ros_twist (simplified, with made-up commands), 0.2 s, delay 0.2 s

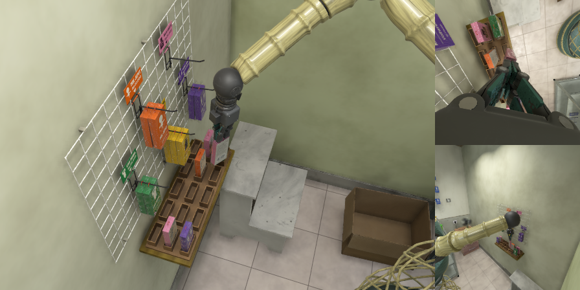R 801 -372 271, 7 -1 -100, -70 72 -6, 0. Base. Camera 740 496 1301, 5 -62 -78, -100 -8 0

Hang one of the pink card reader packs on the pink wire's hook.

twist: {linear: {x: -0.064, y: 0.011, z: 0.211}, angular: {x: 0.12, y: -0.07, z: -1.56}}
gripper: {position: 0.000}
cmd_vel: {linear: {x: 0.000, y: 0.000}, angular: {z: 0.00}}
